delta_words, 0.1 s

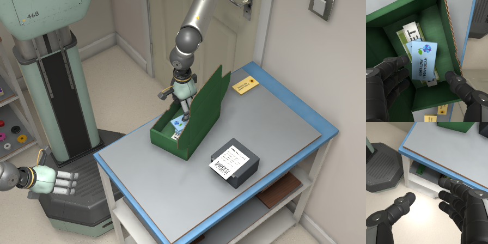R -357 1209 744, 48 77 42, 85 -29 -44, 38, tips 0 -29 145, 23 27 146, 0 27 147, -23 27 147. L -4 1230 1049, 1 100 -2, -56 2 83, 60, tips 0 40 145, 23 -37 147, 0 -38 147, -23 -38 147. Base. Camera 2137, 0 78 63, 100 0 0

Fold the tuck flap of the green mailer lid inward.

R right 0 tipaway 0 open 1t500500500i500500500m500500500r500500500 L left 4 up 4 away 2 tipaway 0t500500500i500500500m500500500r500500500 B500500500
